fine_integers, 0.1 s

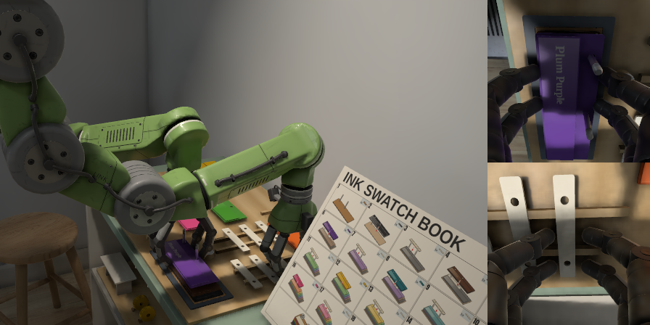R 547 -206 764, 0 0 -100, 100 0 0, 25, tips 18 -21 147, 18 21 146, -18 20 146, -18 -20 147. L 367 -92 776, 0 0 -100, 100 -1 0, 52, tips 18 34 147, 18 -34 147, -18 -34 146, -18 34 146. Base. Camera -11 -978 1368, 46 80 -38, 88 -48 5
54742,-20566,76380,-22196,-22213,88,2534,1838,-2054,14661,1842,2081,14636,-1842,2043,14646,-1842,-2040,14657,36660,-9181,77600,22281,22134,23,5232,1839,3394,14655,1842,-3439,14651,-1842,-3431,14637,-1842,3409,14633,0,0,0

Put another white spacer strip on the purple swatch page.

54747,-20584,76365,-22196,-22220,91,2568,1838,-2073,14668,1842,2022,14665,-1842,2018,14663,-1842,-1980,14603,36679,-9159,77090,22265,22122,9,3770,1839,1881,14319,1842,-1338,14112,-1842,-1363,14157,-1842,1352,14164,11,-11,-1
